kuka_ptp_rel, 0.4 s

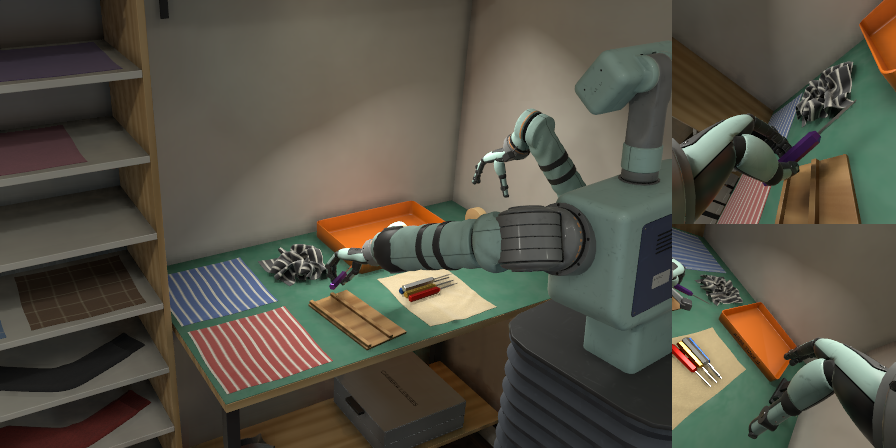R joints 45 19 -10 116 81 -153 93, 505 -167 282, 0 0 -100, 100 0 0, 81, tips 13 -10 103, 18 89 104, 3 90 105. L joints 68 25 -80 59 42 -87 128, 649 180 64, 23 21 -95, -80 -51 -31, 11, tips 12 -29 104, 17 -52 105, 4 -53 105. Torso joints 279. Base. Camera -649 1158 1013, 72 -53 -44, -59 -81 2

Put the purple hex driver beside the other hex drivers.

R: PTP_REL {A1 0.05, A2 0.00, A3 0.01, A4 -0.06, A5 0.00, A6 0.02, A7 -0.02}
L: PTP_REL {A1 -1.79, A2 1.62, A3 -1.47, A4 11.98, A5 -6.53, A6 -0.96, A7 2.37}
L: GRIP(0.0)
